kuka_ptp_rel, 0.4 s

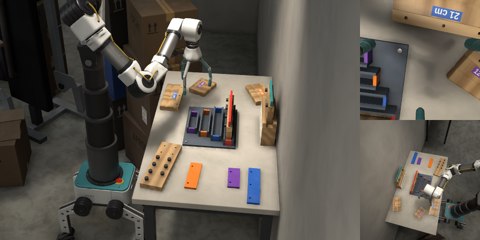R joints 40 12 -61 109 44 -114 4, 461 42 113, 1 0 -100, 35 94 0, 146, tips 0 -79 200, 69 40 199, -68 40 199. Torso joints 521. Base. Camera 669 -2069 1381, -10 82 -57, 99 13 0

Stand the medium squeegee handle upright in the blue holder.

PTP_REL {A1 4.58, A2 3.37, A3 -11.09, A4 3.63, A5 5.02, A6 6.10, A7 42.69}
GRIP(146.1)
SET_torso({t1 0.8})
